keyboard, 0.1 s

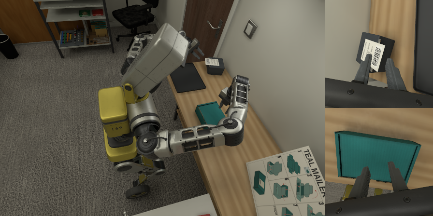R 395 764 564, 0 100 0, 61 0 -79, 36. L 335 794 1061, 78 56 -27, -59 81 -1, 28. Base. Camera 919, 6 81 59, 100 -7 0

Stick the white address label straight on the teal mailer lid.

R> d2 r1 e1 L> w2
